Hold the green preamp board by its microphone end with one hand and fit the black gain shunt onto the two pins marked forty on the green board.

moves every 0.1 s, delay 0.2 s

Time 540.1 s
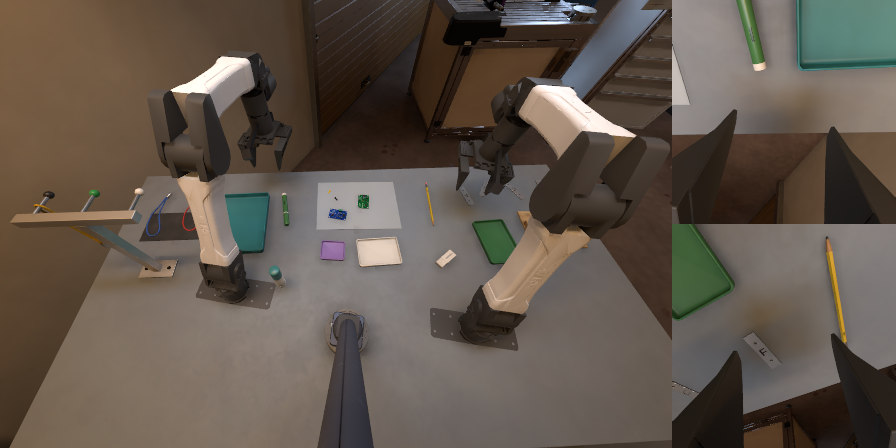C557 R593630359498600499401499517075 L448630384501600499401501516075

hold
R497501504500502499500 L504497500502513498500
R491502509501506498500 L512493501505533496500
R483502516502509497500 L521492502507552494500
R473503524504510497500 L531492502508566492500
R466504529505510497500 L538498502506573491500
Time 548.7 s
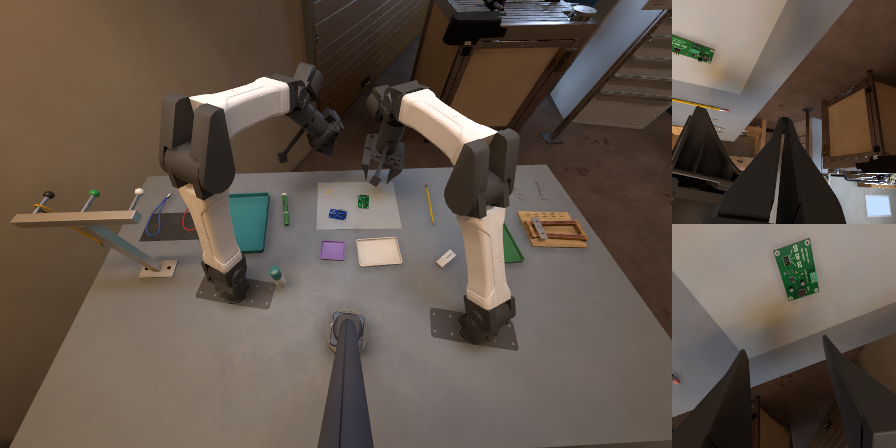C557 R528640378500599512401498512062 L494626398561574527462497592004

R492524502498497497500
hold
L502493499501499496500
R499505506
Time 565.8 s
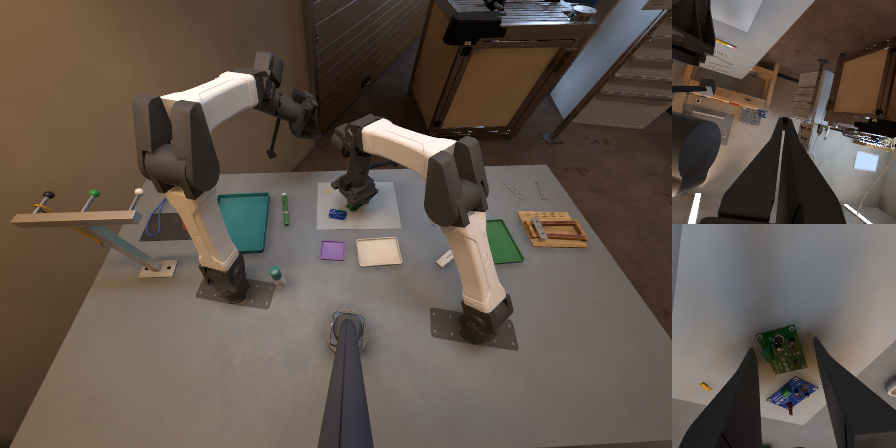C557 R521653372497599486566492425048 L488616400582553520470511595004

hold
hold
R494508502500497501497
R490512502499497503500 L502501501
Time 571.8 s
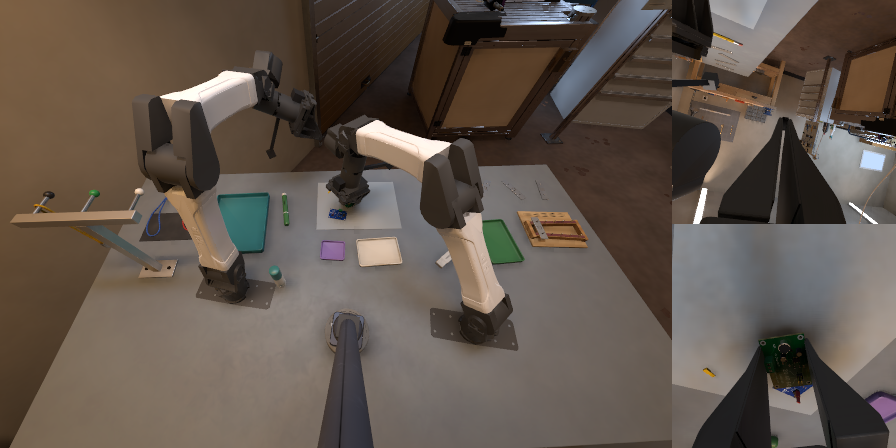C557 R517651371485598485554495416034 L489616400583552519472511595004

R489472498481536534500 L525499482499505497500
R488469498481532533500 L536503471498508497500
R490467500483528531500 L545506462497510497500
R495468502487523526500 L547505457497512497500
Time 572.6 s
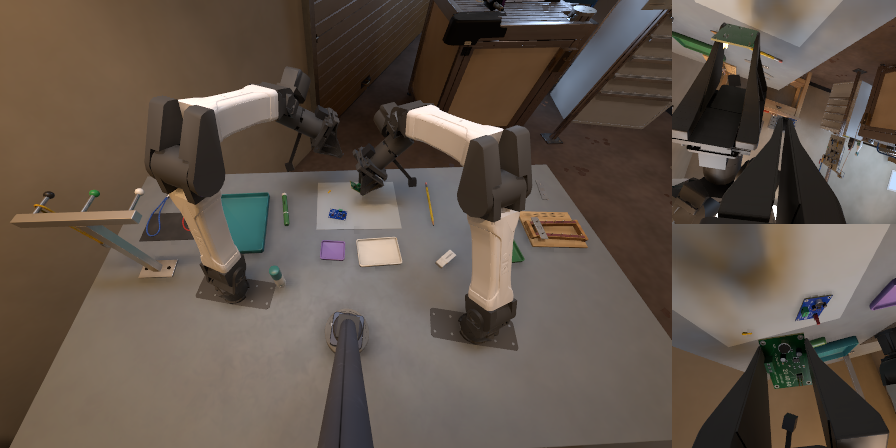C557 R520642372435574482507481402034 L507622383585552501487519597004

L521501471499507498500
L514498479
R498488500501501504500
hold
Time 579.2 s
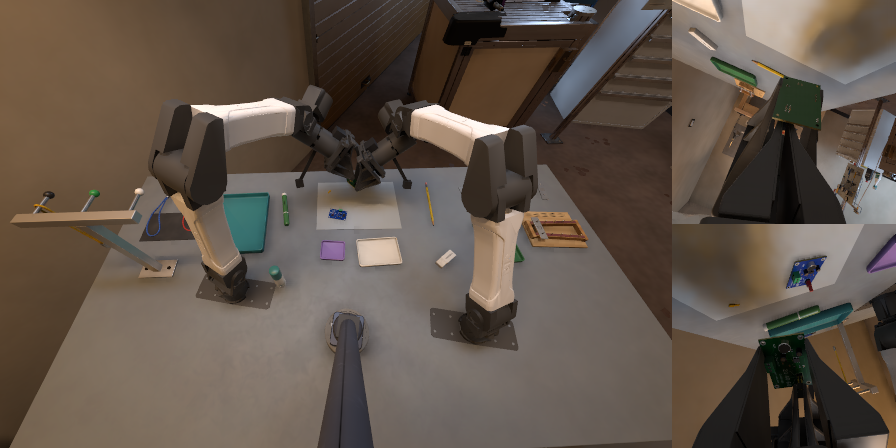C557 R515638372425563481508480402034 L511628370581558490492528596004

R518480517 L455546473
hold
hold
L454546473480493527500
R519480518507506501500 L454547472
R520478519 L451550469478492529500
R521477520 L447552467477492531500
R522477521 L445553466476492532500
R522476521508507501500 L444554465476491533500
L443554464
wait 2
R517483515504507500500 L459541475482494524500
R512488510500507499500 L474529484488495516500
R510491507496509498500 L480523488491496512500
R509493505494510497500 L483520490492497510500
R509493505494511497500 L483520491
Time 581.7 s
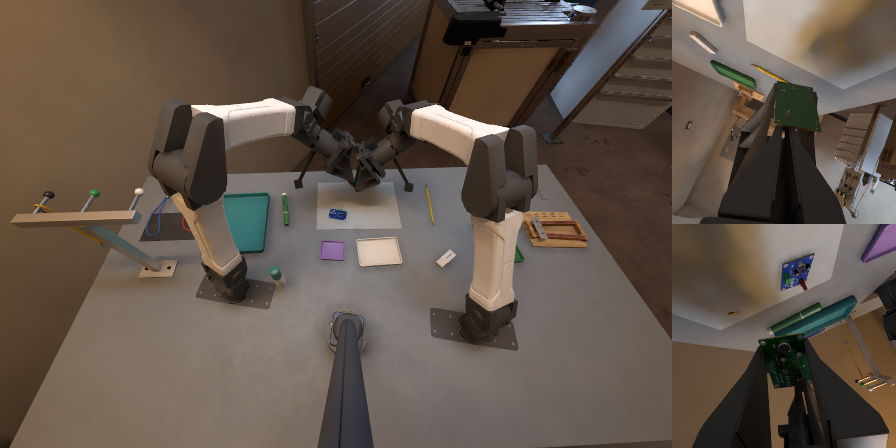C557 R515638371425564481498470405034 L511628370581558490492529595004

hold
hold
R511490511504504500500 L475526485489496514500
R503497504501501500500 L492508496497499504500
R499501500500500500500 L501499500500500499500
R497503498499499500500 L505493503503501497500
R497504498 L505493503503501497500
L503495503
R500501502500501500500 L498501501500500501500
R503499504 L494507499498499504500
R503498505501502500500 L493508498497499504500
hold
hold
L496504499499499502516
L499501500500500500500
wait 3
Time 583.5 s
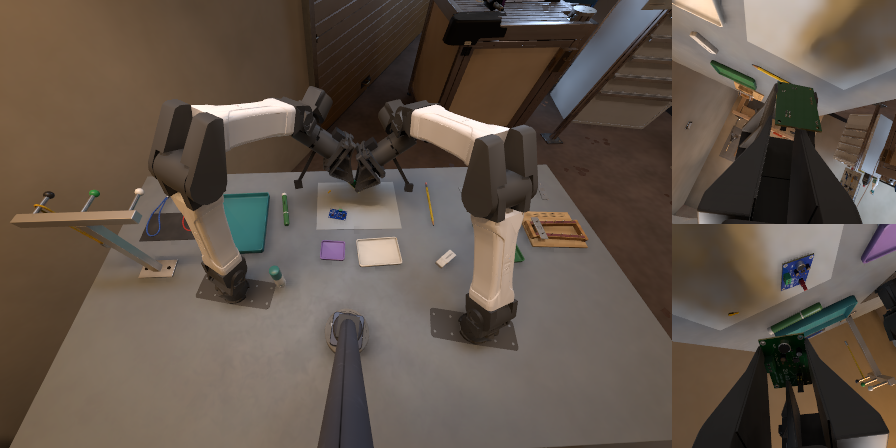C557 R515638371425564481498470405034 L511628370581558489492529595020

R501498503501501500500 L493491504498500501500
R501498502501500500500 L485482510497499501500
R502500503503499499500 L471477525498494500500
R504503504506497497500 L459479540499488499500
R508514505513488490500 L448490544499483499500
R513525506521478483500 L443499542497481500540
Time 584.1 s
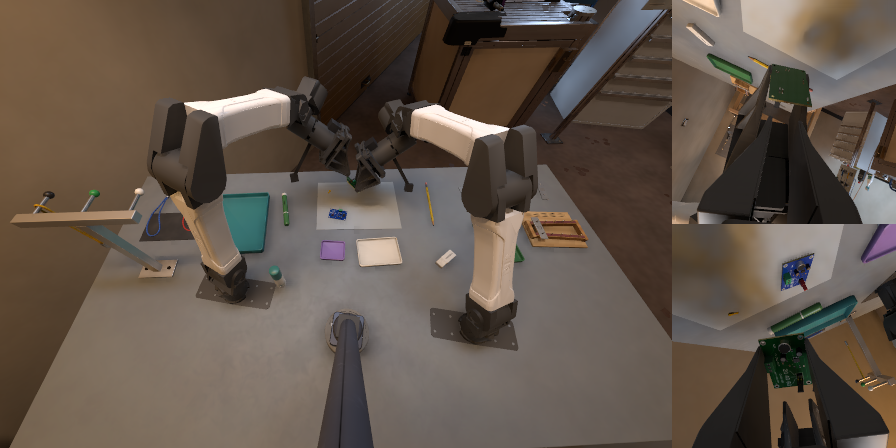C557 R515638371425564481499471404034 L505622377581558495487527595020

R516531507527469477500 L442502538497481500540
R515533507530461473500 L443501534498482500540
R515531507529457471500 L447501528498484499527
R516527509528455471500 L454501522498486499500
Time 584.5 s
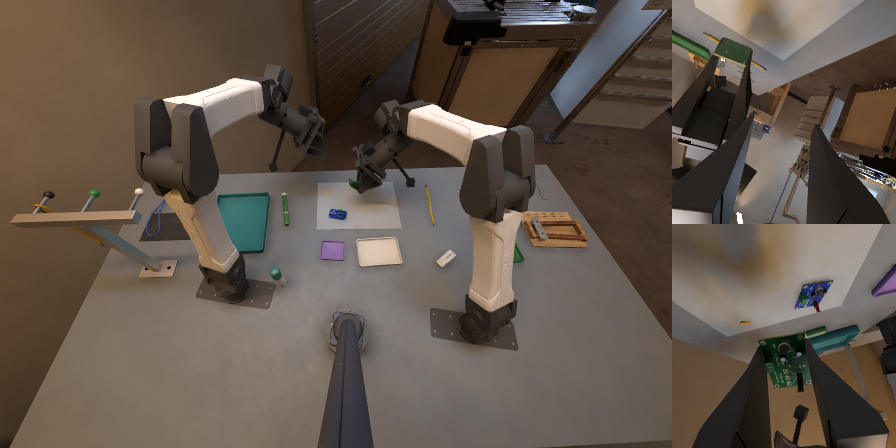C557 R517643372439577482515490402034 L487622390580558512467528590067

R518520511526454471500 L469500513498491499500
R517514513525453471500
R515510513522452471500
R512507511519453471500
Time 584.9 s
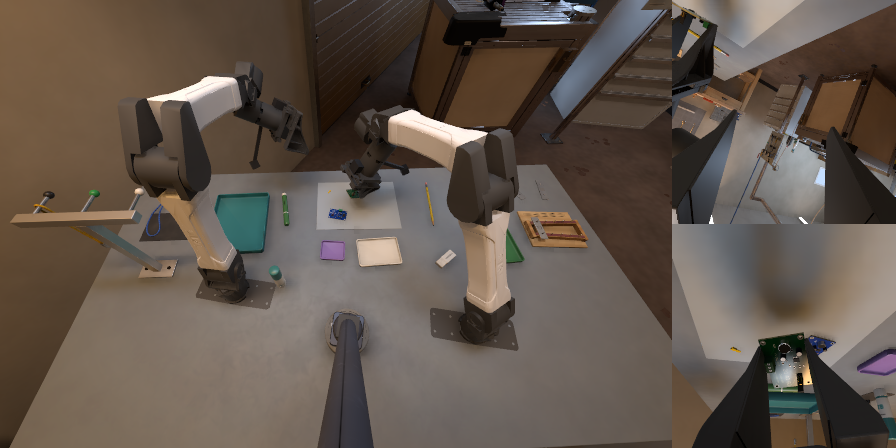C557 R520648373467593485551505414034 L474622396578558522455528585075

R508509508513457473500 L502500498
R506512505508463475500
R505519502502475481500
R505524499498486486500
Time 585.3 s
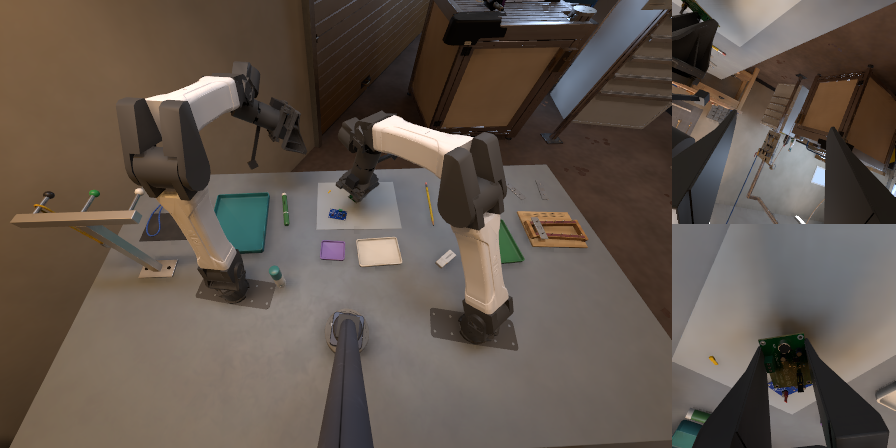C557 R521650375493600493581501441034 L474622396578559522455528585075

R504525498497493492500
R502522500498497496500
R500518500
R500518500500498498500
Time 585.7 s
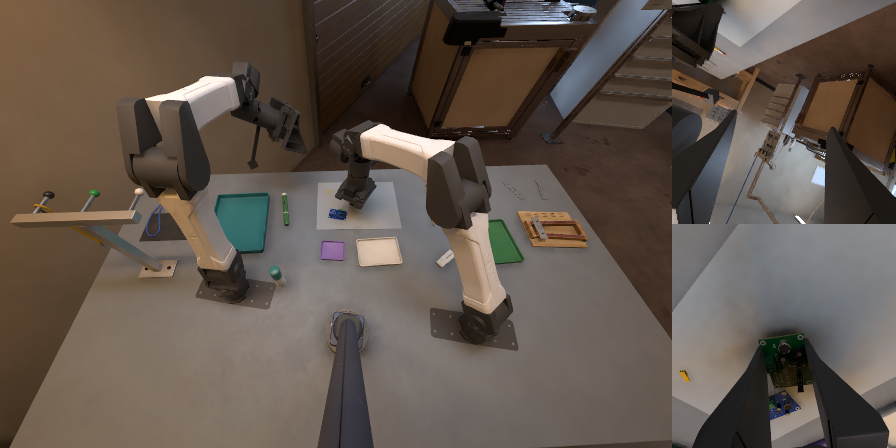C557 R522655375504600491586492450034 L474622396578559522455528585075

hold
hold
R501512500
hold
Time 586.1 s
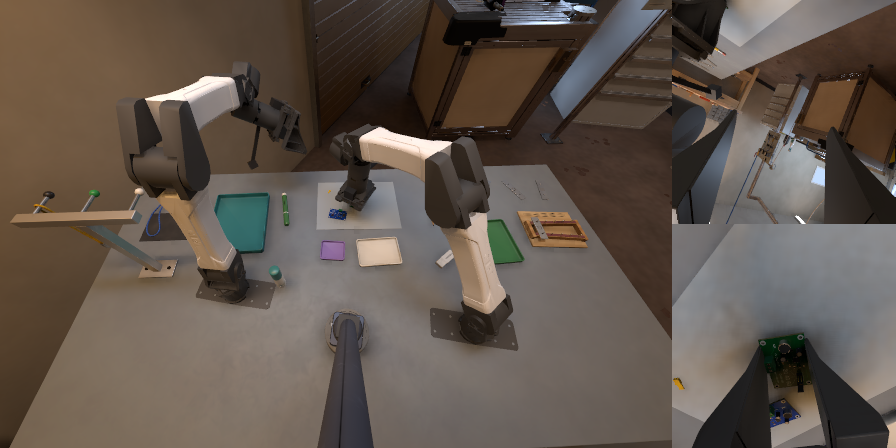C557 R522657375504600492586493450034 L474622396578559522455528585075

hold
hold
R501509497498499498510
R501507496498500499522
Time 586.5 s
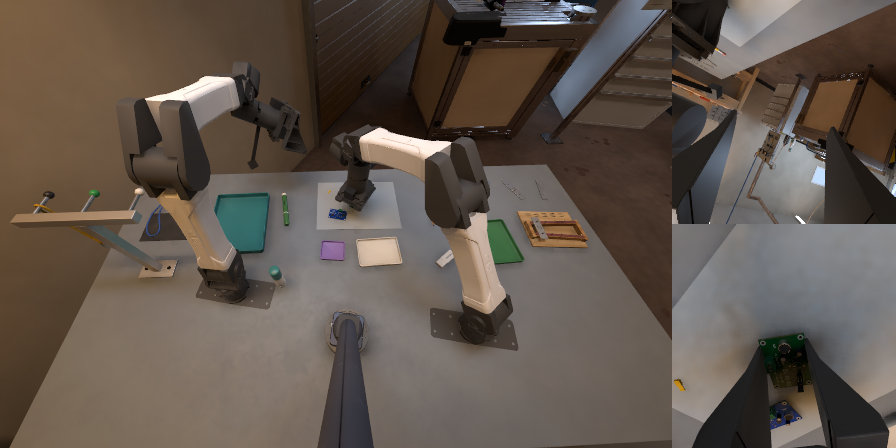C557 R522657375504600492586493450034 L474622396578559522455528585075

hold
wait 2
R500486500502500502500
R501466505506501505500
R510447514511504507500
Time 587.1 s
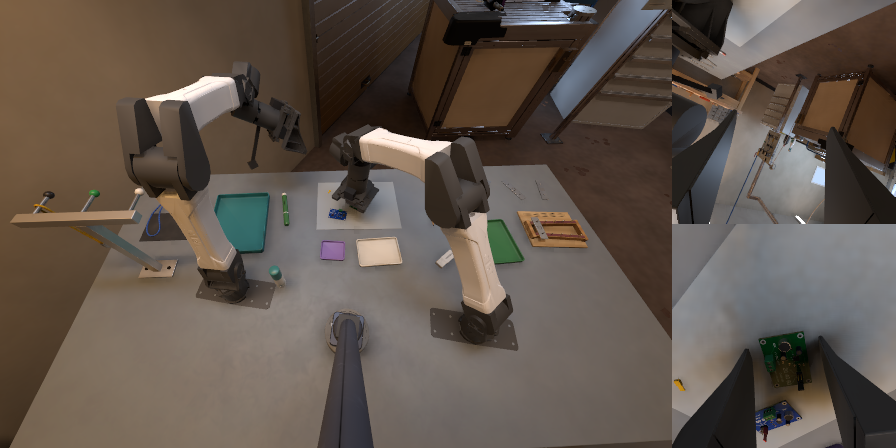C557 R522657375503600492586493450056 L474622396578559522455528585075

R519430521514506508500
R528429525515508507500
R534441523512509506500
R528461517508507503500
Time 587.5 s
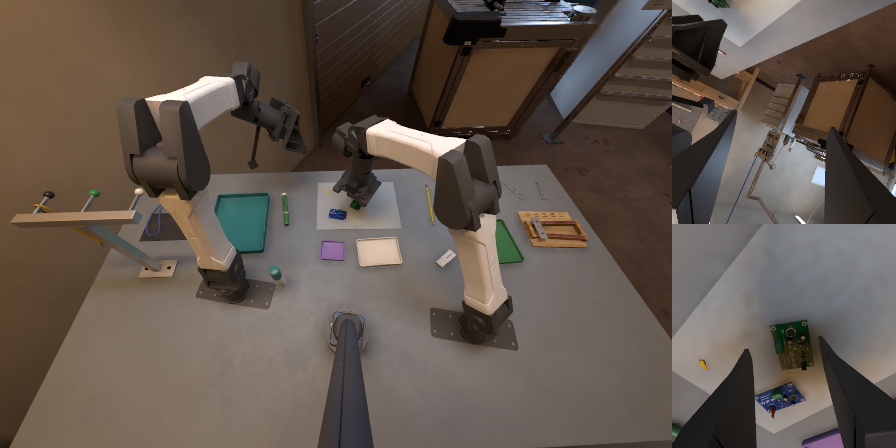C557 R524644379497600501584503446056 L474622396578559522455528585075

hold
hold
hold
hold
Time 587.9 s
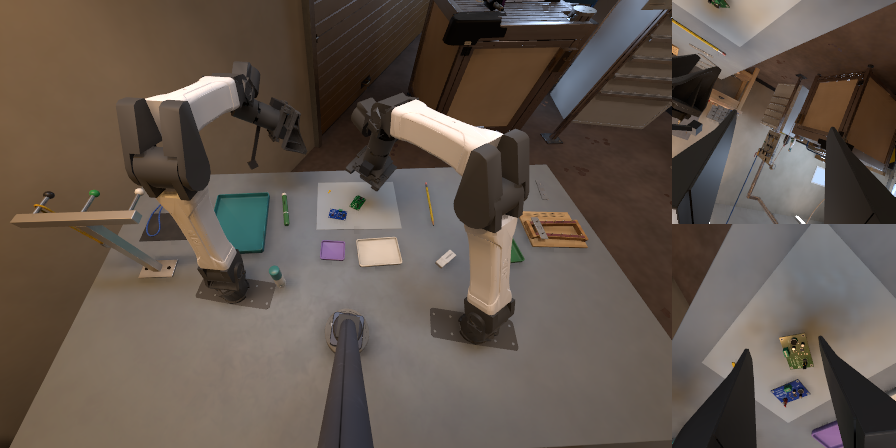C557 R531637383494600507580508441056 L474622396578559522455528585075

hold
hold
hold
hold
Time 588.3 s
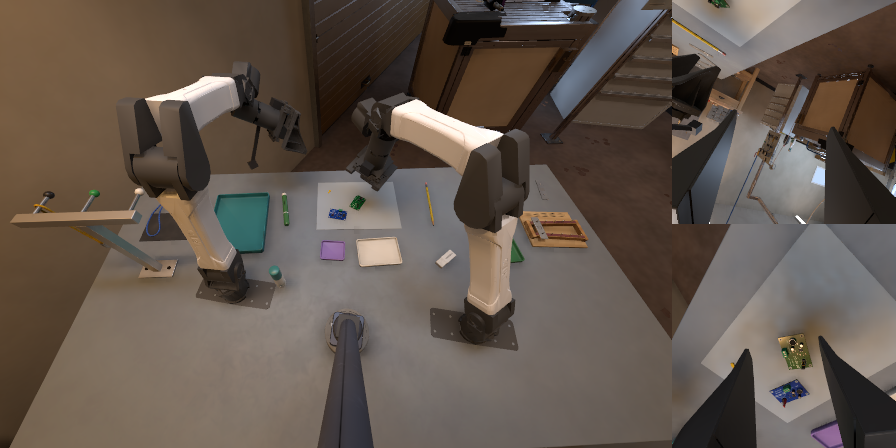C557 R531637383494600506580508441056 L474622396578559522455528585075

hold
hold
hold
hold
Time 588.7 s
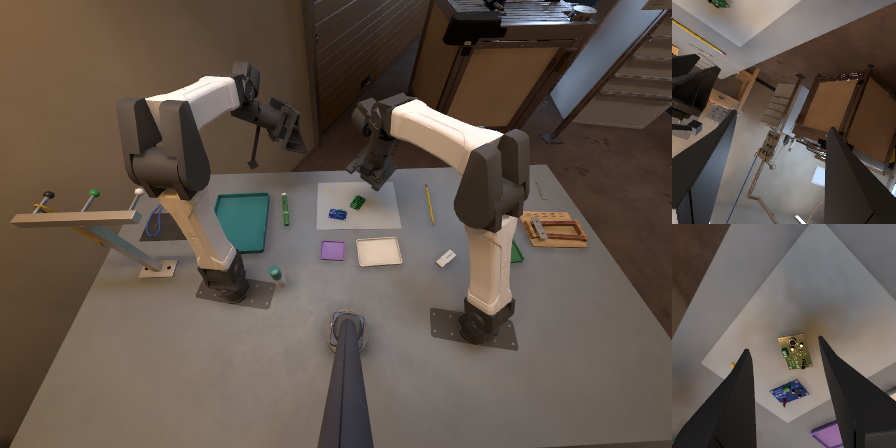C557 R531637383494600506580508441056 L474622396578559522455528585075

done
